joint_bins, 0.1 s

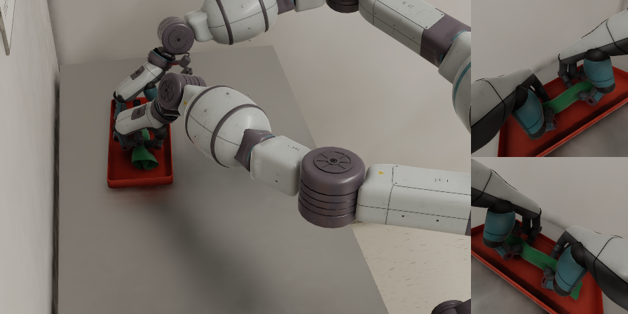R joints -34 119 55 75 119 -39 -2, 882 -493 12, -1 23 -97, 99 13 2, 5, tips 26 36 136, 28 67 134, 9 56 79. L joints 126 -14 -93 49 66 -57 65, 884 -408 16, -3 -22 -97, -98 19 -2, 3, tips 26 -40 133, 27 -71 137, 9 -56 79. Torso joints 309. Base. Camera 873 1093 1135, -11 -78 -61, -99 15 -1

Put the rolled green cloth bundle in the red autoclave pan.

128 128 128 128 128 128 128 18 128 121 129 127 137 129 128 129 131 128 128 128 128 128 128 128 20 128 135 130 126 119 130 128 129 131 128 128 128 128
